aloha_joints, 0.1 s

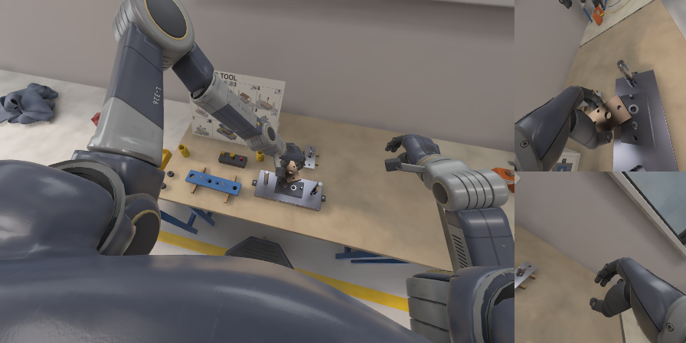R joints 92 52 -87 125 31 -62 30, 472 -309 253, 34 -2 -94, 94 -6 34, 30, tips 15 24 125, 24 69 125, 7 70 125, -10 40 66, -22 39 59. L joints 6 104 -145 95 10 -8 107, 442 -28 104, 0 -1 -100, -49 87 -1, 50, tips 15 -15 124, 24 -81 125, 6 -80 125, -10 -42 56, -22 -41 51. Torso joints 710. Base. Head 14 62. Camera 96 13 692, 45 12 -88, 24 -97 0
[0.102, 1.810, -2.526, 1.653, 0.167, -0.131, 1.869, 0.52, 0.015, -0.015, 0.124, 0.024, -0.081, 0.125, 0.006, -0.080, 0.125, -0.010, -0.042, 0.056, -0.022, -0.041, 0.051, 1.599, 0.909, -1.516, 2.180, 0.545, -1.089, 0.530, 0.31, 0.015, 0.024, 0.125, 0.024, 0.069, 0.125, 0.007, 0.070, 0.125, -0.010, 0.040, 0.066, -0.022, 0.039, 0.059, 0.710, 0.000, 0.000, 0.000, 0.247, 1.082]

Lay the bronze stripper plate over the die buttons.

[0.086, 1.827, -2.523, 1.703, 0.283, -0.205, 1.831, 0.37, 0.017, -0.044, 0.117, 0.023, -0.066, 0.123, 0.006, -0.065, 0.121, -0.010, -0.044, 0.055, -0.021, -0.041, 0.051, 1.605, 0.908, -1.519, 2.182, 0.547, -1.086, 0.528, 0.32, 0.014, 0.024, 0.125, 0.024, 0.069, 0.125, 0.007, 0.070, 0.125, -0.010, 0.040, 0.065, -0.021, 0.039, 0.059, 0.710, 0.000, 0.000, 0.000, 0.247, 1.080]
